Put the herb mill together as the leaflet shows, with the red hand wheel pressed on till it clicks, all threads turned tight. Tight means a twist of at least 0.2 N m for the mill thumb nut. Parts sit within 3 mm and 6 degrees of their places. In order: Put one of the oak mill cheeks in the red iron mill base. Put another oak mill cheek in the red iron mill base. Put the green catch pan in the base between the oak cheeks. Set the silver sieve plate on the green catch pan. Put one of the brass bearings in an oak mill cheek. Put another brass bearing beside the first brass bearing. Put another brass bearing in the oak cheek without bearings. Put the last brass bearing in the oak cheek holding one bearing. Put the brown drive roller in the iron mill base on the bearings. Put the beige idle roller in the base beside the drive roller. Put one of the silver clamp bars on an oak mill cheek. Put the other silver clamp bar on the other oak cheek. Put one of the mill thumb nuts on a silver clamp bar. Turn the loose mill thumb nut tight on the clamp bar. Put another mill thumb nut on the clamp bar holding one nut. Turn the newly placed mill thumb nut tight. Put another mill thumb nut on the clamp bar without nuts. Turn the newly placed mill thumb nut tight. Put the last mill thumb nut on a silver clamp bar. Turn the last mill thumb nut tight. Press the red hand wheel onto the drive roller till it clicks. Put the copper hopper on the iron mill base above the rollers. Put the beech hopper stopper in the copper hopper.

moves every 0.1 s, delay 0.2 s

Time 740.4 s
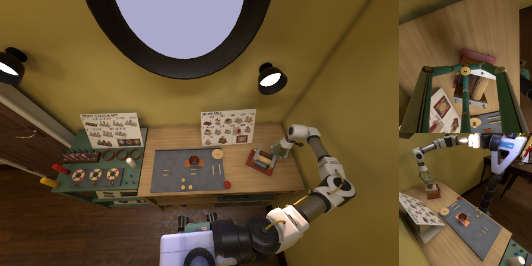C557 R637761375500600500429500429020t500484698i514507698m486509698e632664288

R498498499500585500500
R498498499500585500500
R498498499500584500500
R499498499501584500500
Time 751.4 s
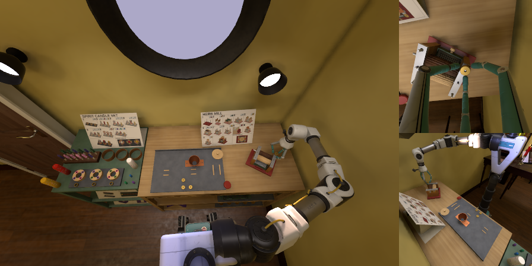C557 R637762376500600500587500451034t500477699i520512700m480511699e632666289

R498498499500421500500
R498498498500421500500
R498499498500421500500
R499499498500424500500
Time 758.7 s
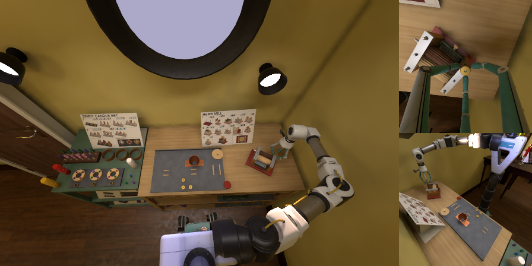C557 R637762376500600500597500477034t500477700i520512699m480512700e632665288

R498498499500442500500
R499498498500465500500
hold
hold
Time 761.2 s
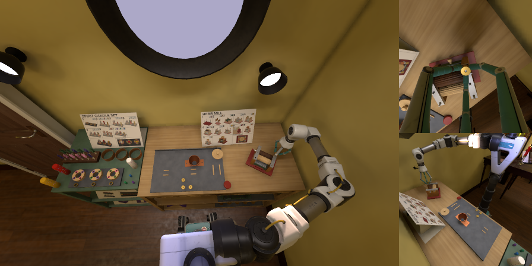C557 R637761376500600500524500403020t500484699i515508699m486510699e632664288

R498497499500532500500
R498497499500530500500
R498497499500530500500t500523492i470486486m528479486
R498498499500530500500t500521492i472487487m526480487
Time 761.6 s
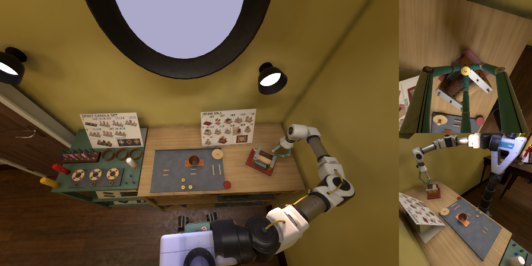C557 R637761376500600500470500404020t500484699i515508699m486510699e631665289

R498498499500530500500t500523492i470486486m528479486
R498497499500530500500t500525490i466484484m531477483
R498497499500529500500t500529488i462482481m535474480
R498497499500529500500e498499503
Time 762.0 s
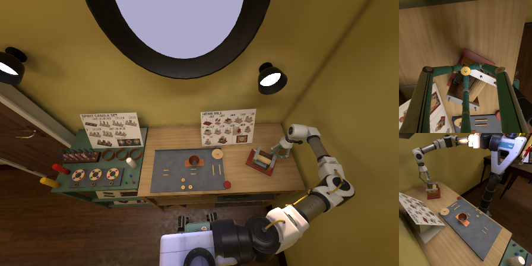C557 R637761376500600500442500419020t500484699i515508699m486510699e631665289

R497497499500528500500
R497497499500524500500
R497497499500518500500
R498497499501514500500
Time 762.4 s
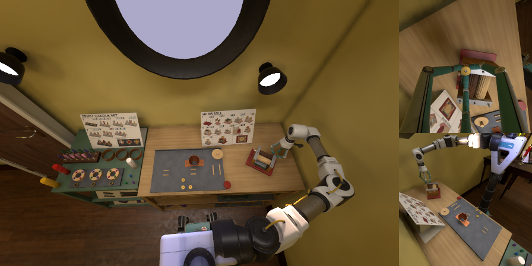C557 R636762376500600500420500440020t500485699i515508699m486510699e631665289

R498497499501511500500i461483480
R498497499500510500500
R498497499500510500500
R498498499500498500500
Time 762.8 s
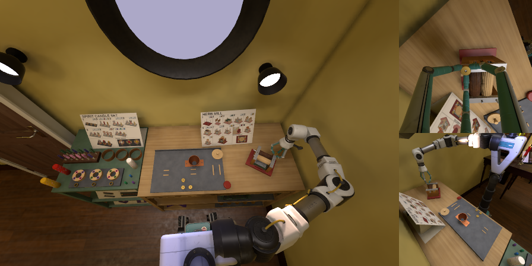C557 R636762376500600500411500455020t500484699i515507699m487510699e631665289

hold
Ri460484480m534472480
hold
hold
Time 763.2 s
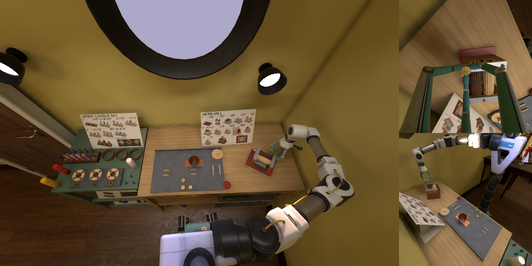C557 R636762376500600500409500458020t500484699i515508699m487510699e631665289

R498498499500506500500
R498498499500512500500
R498498499500518500500
R498498499500519500500
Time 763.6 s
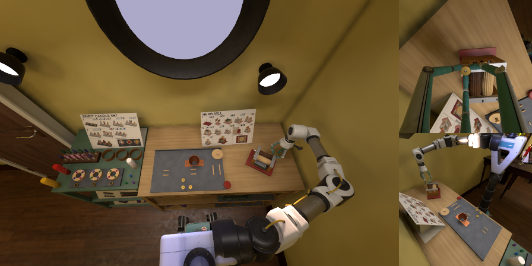C557 R636762376500600500410500457020t500484699i514508699m486509699e631665289

R498498499501518500500
R498498499501515500500
R498498499500513500500
R498498499500512500500
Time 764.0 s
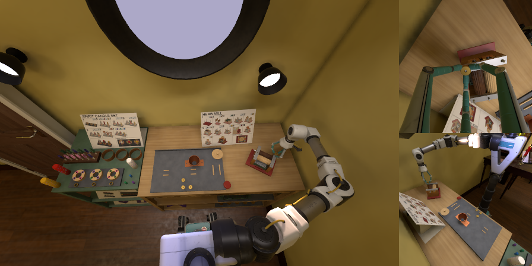C557 R636762376500600500403500474020t500484699i515508699m486509699e631665289

R498498499500512500500
R498498499500512500500
R498498499500512500500i459485480m534471480
R498498499500511500500
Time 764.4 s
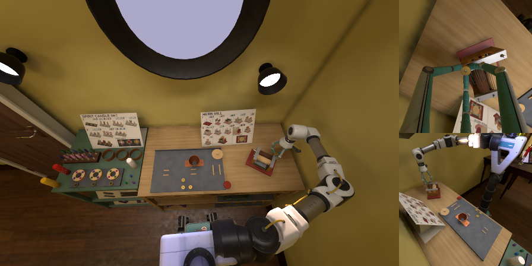C557 R637762376500600500401500487020t500484699i515507699m487510699e631665289

R498498499500509500500
R498498498500507500500
R498498498500506500500t500529489i458487480m532470480
R498498498500505500500
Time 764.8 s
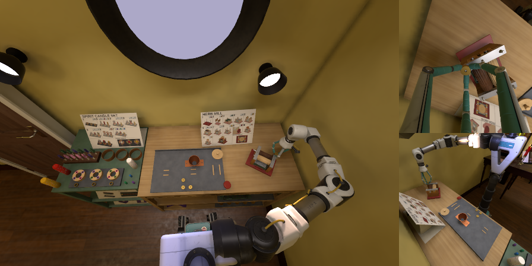C557 R637762376500600500400500499020t500484699i515507699m487510699e631665289

R498498499500504500500
R498498499500504500500
R498498499500504500500
R498498499500504500500
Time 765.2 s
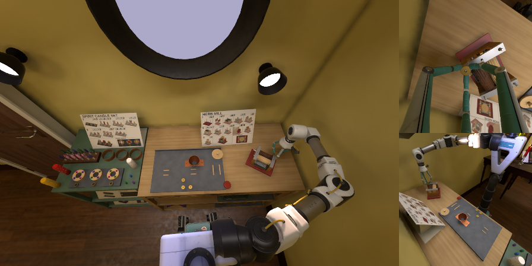C557 R636762376500600500400500504020t500484699i515507699m487510699e631665289

R498498499500504500500t500528489i458488480m531469480
R498498498500505500500
hold
R499498499501504500500
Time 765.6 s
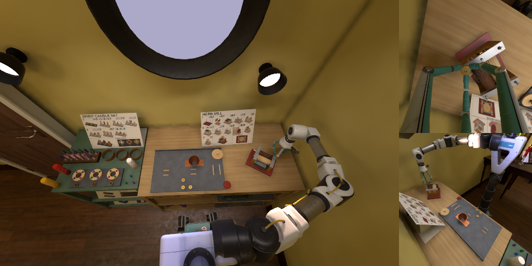C557 R636762376500600500400500508020t500484699i515507699m487510699e631665289

R499498499501504499500i457488479m531469480
R498498498500500500500
hold
hold
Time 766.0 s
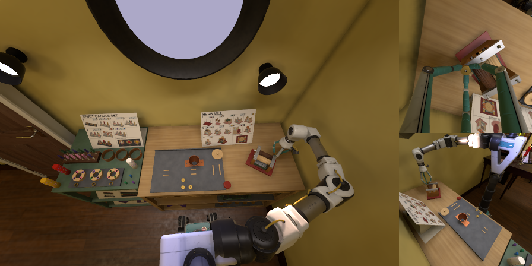C557 R637762376500600500401500511020t500484699i515507699m487510699e631665289

hold
R498498499500500500500
Rt500519494i472490489m523481489
Rt500504499i493498498m505495498
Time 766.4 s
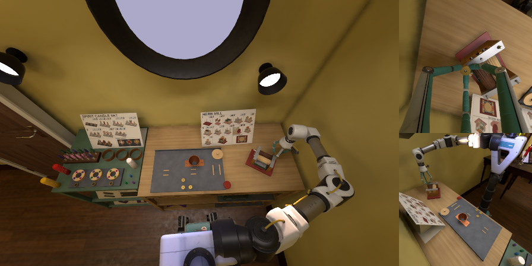C557 R636762376499600500400499510020t500484699i515507699m486509699e631665289

Rt500499500i501500500m499500500
Rt500499500i501501500m498501500
Rt500499500i501502500m498501500
Rt500499500i501502500m498501500
Rt500496500i503504500m495502500
Rt500495500
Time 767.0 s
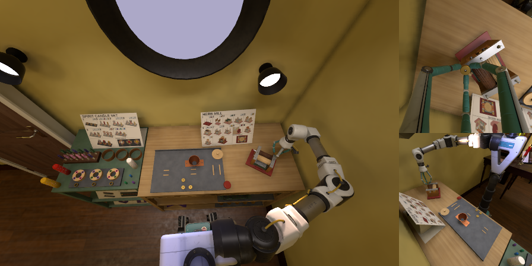C557 R636762376499600500400499510026t500481699i518508699m484511699e631665289

Rm497501500
Rt500499500m499500500
Rm499499500
hold
hold
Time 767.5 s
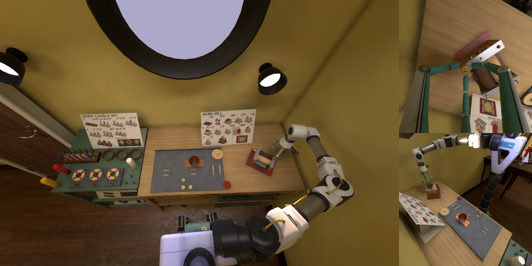C557 R637762376499600500401499510035t500476699i521512699m480512700e631665289

hold
R499498498
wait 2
R499489498t500497500i502502500m498501500
R497479498
R491467496500498500500t500498500m498501500
R481462492500496500500
R463470486500491500500
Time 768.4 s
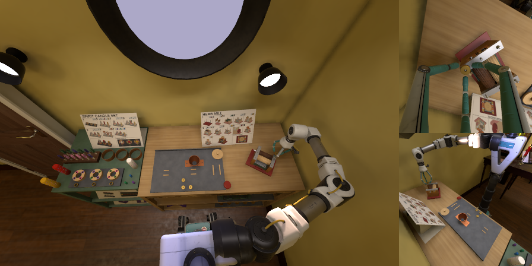C557 R637760375499600500401499510039t500474699i522513699m478512700e632665288

R444483480500486500500
R428497475500479500500
R420507473500475500500
R416512472500472500500
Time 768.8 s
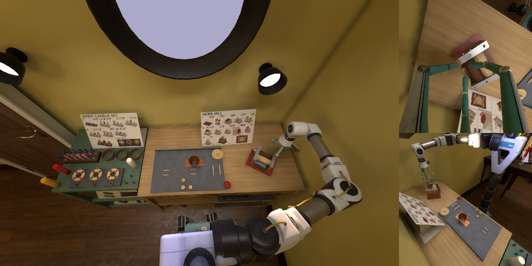C557 R630751373499600500400499505040t500473699i523513699m477513700e634661284

R415514471499471500500
R415515470499471500500
R415515470499471500500e492507517
R415515470500471501500
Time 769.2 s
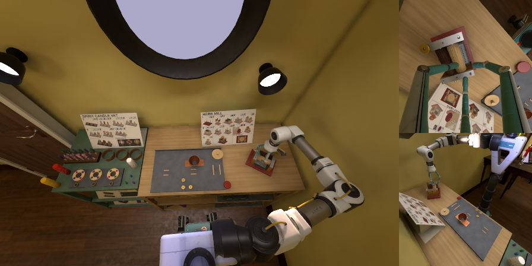C557 R604754365500600501403500475040t500474699i523513699m477513700e634662283

R415515470500470501500
R415515470500470501500
R415515470499470500500
R415515471500471500500
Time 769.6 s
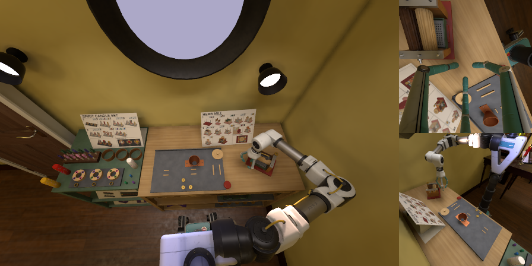C557 R578759357500600500415501447040t500474699i523513699m477513700e632665289

R415515471500471500500e469519542
R415515471500471500500e464520544
R415515470500471500500e458521546
R415515470500471500500e452523546
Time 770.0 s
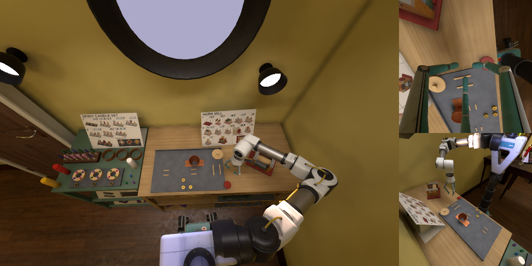C557 R553764348500600500436500423040t500474699i523513699m477513700e624671301

R415516470500471500500e446525545
R416515471500471501500e440526542
R417515470499471500500e436524540
R420514472500472500500e435523535
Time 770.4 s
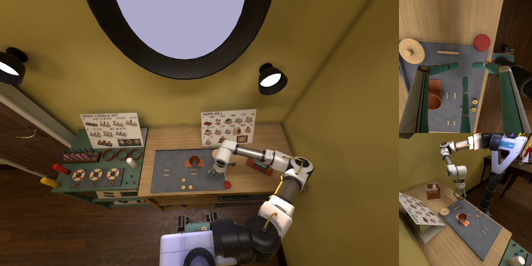C557 R527769339501600500463501407040t500474699i523513699m477513700e610678316

R424513473500474500500e434521530
R432512476500479500500e440519523
R440511478500485501500e445516517
R451513482500490501500
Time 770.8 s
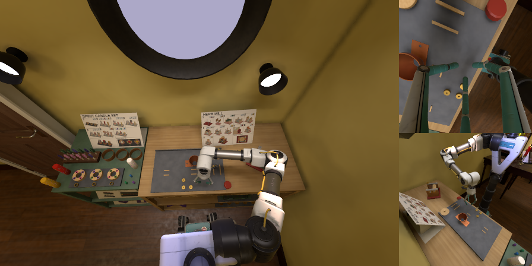C557 R503774331501600500492500400040t500474699i523513699m477513700e589686328

R461515486500494501500
R475517491
R486517495
R494512497501499500500
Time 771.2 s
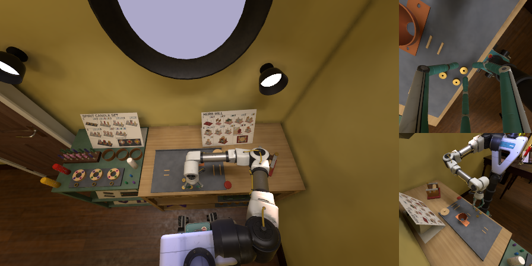C557 R488778326501600500505500400040t500474699i523513699m477513700e573690333

hold
hold
hold
hold
